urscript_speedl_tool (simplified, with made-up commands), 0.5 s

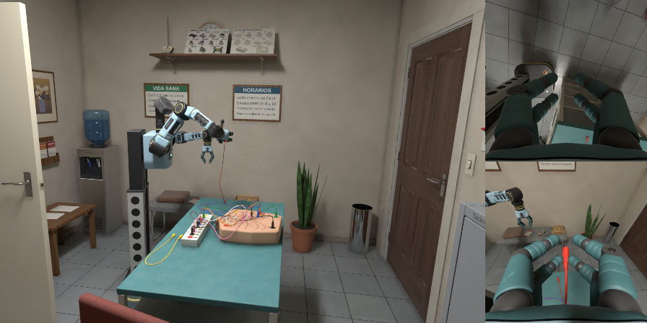R -94 228 1932, 24 29 93, 97 -2 -25, 17, tips 18 -16 131, 19 16 131, -19 10 131, -19 -12 131. L -272 487 2477, -1 100 10, 99 0 10, 24, tips 19 20 131, 19 -20 131, -19 -20 131, -19 21 132. Base. Camera 693, 0 19 98, 100 -2 0

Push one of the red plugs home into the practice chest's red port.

right: speedl(in_tool([0.209, 0.114, 0.036, -0.20, 0.10, 0.07]), a=5)
right: rq_move(217)
right: set_thumb([0.000, 0.000, 0.000])
right: set_index([0.000, 0.000, 0.000])
right: set_middle([0.000, 0.000, 0.000])
right: set_ring([0.000, 0.000, 0.000])
left: speedl(in_tool([0.000, 0.000, 0.000, 0.00, 0.00, 0.00]), a=5)
left: rq_move(201)
left: set_thumb([0.000, 0.000, 0.000])
left: set_index([0.000, 0.000, 0.000])
left: set_middle([0.000, 0.000, 0.000])
left: set_ring([0.000, 0.000, 0.000])
set_base([0.000, 0.000, 0.000])
